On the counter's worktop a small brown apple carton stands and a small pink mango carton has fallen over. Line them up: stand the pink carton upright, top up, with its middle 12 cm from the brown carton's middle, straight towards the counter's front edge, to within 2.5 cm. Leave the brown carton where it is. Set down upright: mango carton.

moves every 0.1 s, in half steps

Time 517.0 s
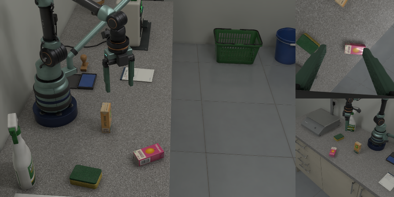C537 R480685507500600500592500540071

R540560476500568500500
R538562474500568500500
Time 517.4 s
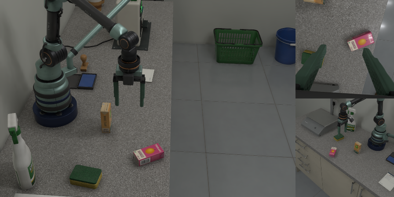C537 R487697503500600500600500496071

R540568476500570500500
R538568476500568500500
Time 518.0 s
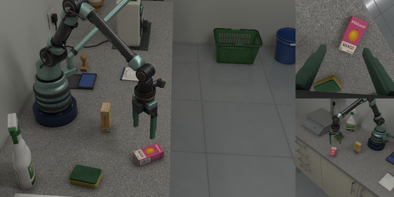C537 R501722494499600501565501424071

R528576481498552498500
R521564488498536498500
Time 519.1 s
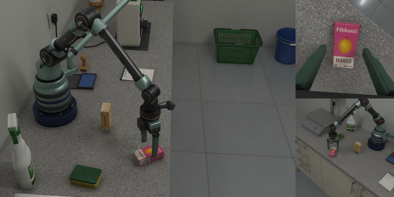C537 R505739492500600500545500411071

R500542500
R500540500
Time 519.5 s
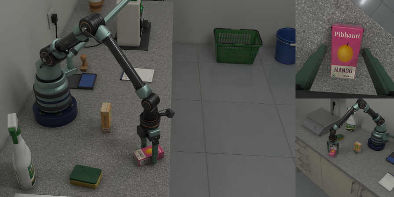C537 R505747492499600500545501411071

R500516500
R500508500
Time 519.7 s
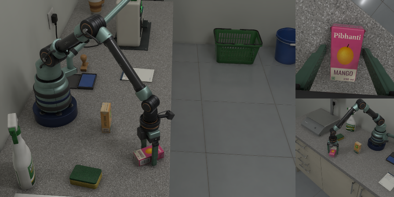C537 R505748492499600500545501411071

hold
hold
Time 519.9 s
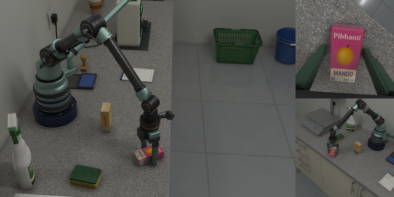C537 R505748492500600500545500411071

R500500500500500500476
hold
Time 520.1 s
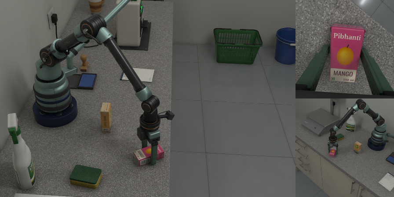C537 R505748492500600500545500411049

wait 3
R500500500500500500497
hold
hold
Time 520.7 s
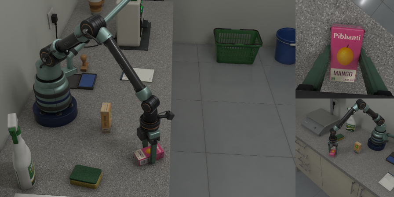C537 R505748492500600500545500411049

R498486500500490500500
R498476500500476500500
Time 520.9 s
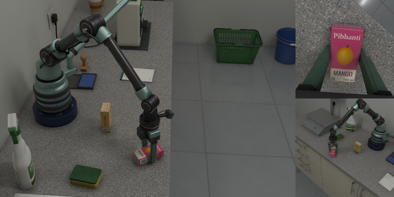C537 R504747492500600500548501412049

R498474500500458498500
R498480502500442500500
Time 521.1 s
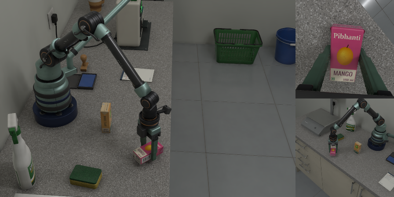C537 R504744492500600500564500424049

R498488502500432500500
R496492502500428500500
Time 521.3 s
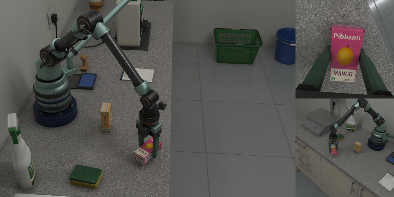C537 R504743492500600500582500443049

R496496502500424500500
R496498502500424500500
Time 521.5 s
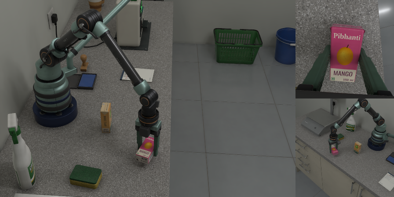C537 R503743492500600500592500461049

R496498502500424500500
R496498502500424500500
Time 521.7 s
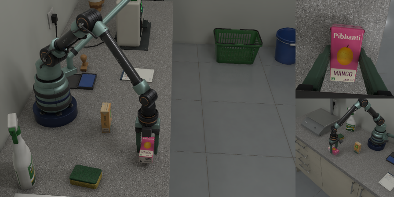C537 R503743493500600500600500495049

R496500502500424500500
R496500504500424500500
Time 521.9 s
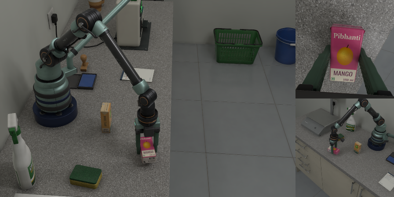C537 R502743493500600500597500523049

R496502504500424500500
R496504502500424500500
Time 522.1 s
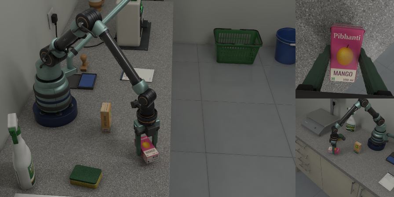C537 R502743493500600500587500550049

R496508502500428500500
R496512502500436500500
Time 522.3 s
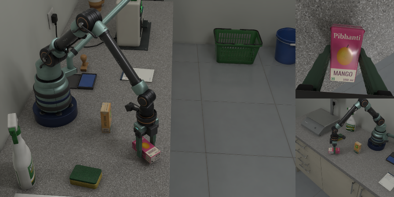C537 R502744494500600500575500566049

R496518502500450500500
R498522500500466500500
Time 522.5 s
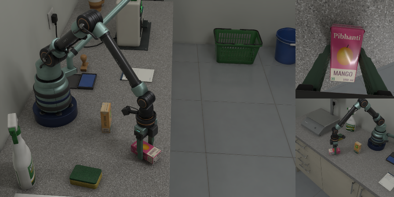C537 R501746494500600500559500581049

R498516500500482500500
R500508500500494500511
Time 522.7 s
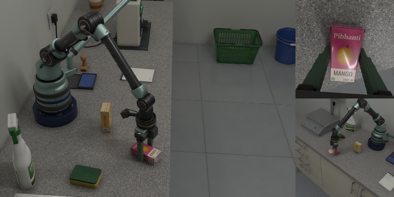C537 R501748494500600500554500584049

hold
hold
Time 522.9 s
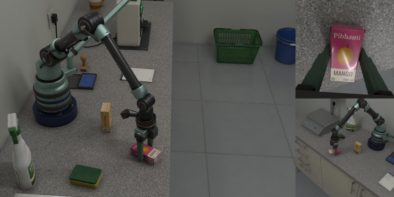C537 R501748494500600500554500584060

hold
R500500500500500498500
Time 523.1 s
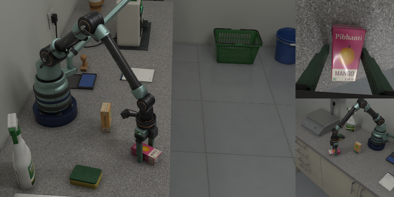C537 R501748494500600500554500584060

R500500500491500487500
R502500498483500473500
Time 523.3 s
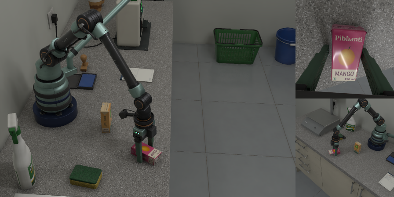C537 R501748494507600495554500584060

R504498498476500462500
R504496498472500456500
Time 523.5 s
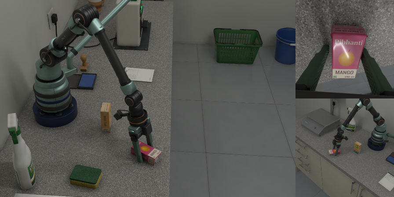C537 R502748493522597486554500584060

R502494500474500458500
R502494500479500466500
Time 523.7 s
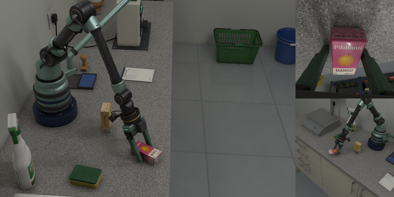C537 R502748494535591477554500584060

R502496498486500477500
R502496498491500487487
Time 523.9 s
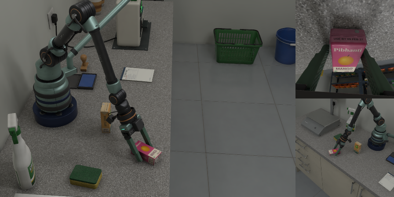C537 R502747493541588474554500584060

hold
R500500500500500498500
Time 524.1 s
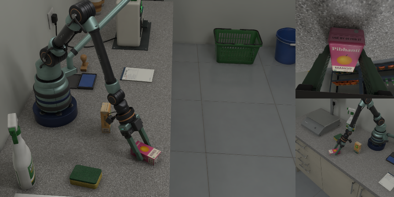C537 R502747493543586472554500584049

hold
hold
R500500500500500500497
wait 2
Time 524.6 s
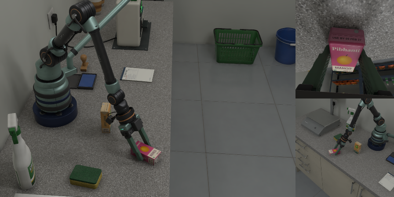C537 R502747493543586472554500584049

R498484504505500508500
R497468510509498515500
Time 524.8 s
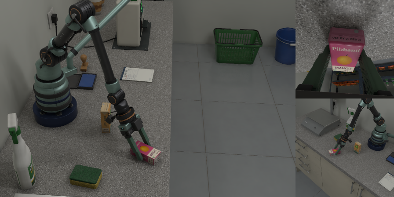C537 R502746494541587473554500584049

R496460520517496527500
R491462533524494538500
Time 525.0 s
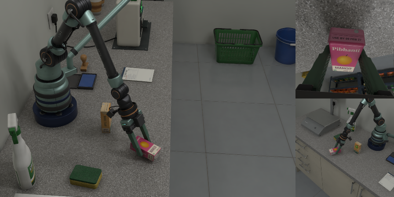C537 R501743495536590477554500584049

R488466545528492545500
R485472552529490551500
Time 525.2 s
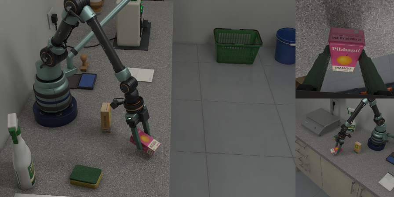C537 R500738500518598490551500586049

R483478556529488555500
R481480556530488557500
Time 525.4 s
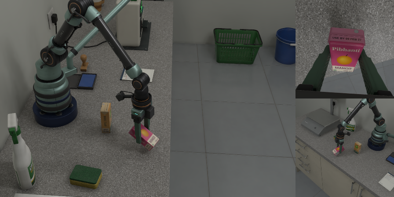C537 R499735506498600501547500588049

R481484556530488557500
R481486554528488558500
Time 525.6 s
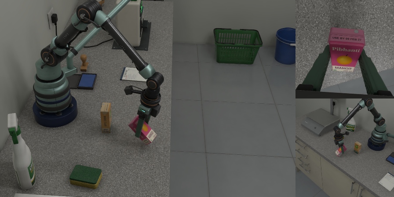C537 R497734512477597511543500590049

R481488552526488558500
R480490548523488556500
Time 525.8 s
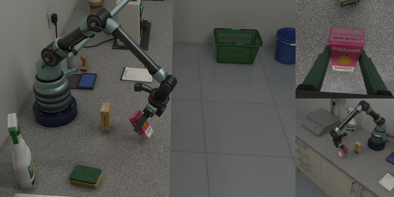C537 R495733517461590517540500592049

R482496546521488556500
R486500544519488552500
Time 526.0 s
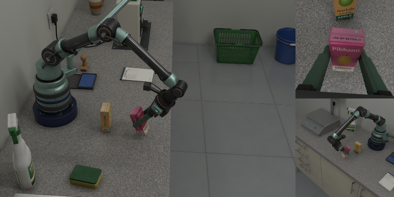C537 R493732523438575523534500594049

R489506537516490545500
R491510527511492533500
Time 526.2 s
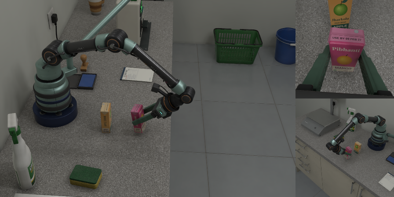C537 R492733528425561524530500595049

R493514515508494521500
R497514506505498510500
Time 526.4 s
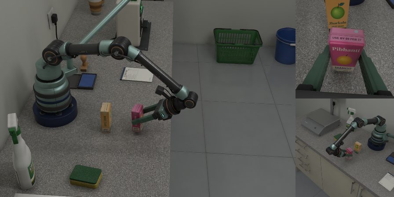C537 R491734530419554524528500596049

R500510502
R500502500500500500500
